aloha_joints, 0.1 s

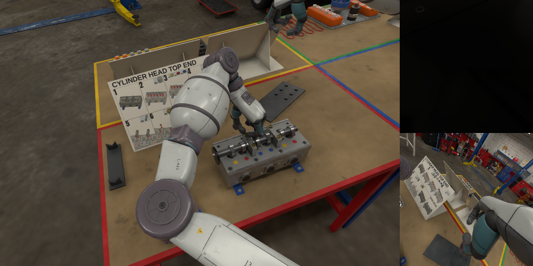R joints 151 51 -87 92 89 -82 31, 797 -257 364, 0 0 -100, 98 20 -1, 13, tips 24 35 134, 26 82 135, 9 55 92. L joints 128 26 -80 85 130 -108 -95, 666 24 154, 0 0 -100, 96 27 0, 0, tips 26 -43 134, 27 -70 135, 9 -55 79. Torso joints 324. Base. Camera 304 428 752, 58 -35 -73, -59 -80 -9
[2.230, 0.454, -1.400, 1.485, 2.277, -1.886, -1.653, 0.00, 0.026, -0.043, 0.134, 0.027, -0.070, 0.135, 0.009, -0.055, 0.079, 2.643, 0.891, -1.520, 1.603, 1.560, -1.430, 0.544, 0.11, 0.024, 0.035, 0.134, 0.026, 0.082, 0.135, 0.009, 0.055, 0.092, 0.324, 0.000, 0.000, 0.000]

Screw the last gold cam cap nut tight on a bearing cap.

[2.229, 0.461, -1.412, 1.488, 2.278, -1.863, -1.643, 0.01, 0.026, -0.041, 0.134, 0.026, -0.071, 0.135, 0.009, -0.055, 0.080, 2.637, 0.893, -1.523, 1.607, 1.558, -1.425, 0.546, 0.11, 0.024, 0.034, 0.134, 0.025, 0.083, 0.135, 0.009, 0.055, 0.092, 0.328, 0.000, 0.000, -0.001]
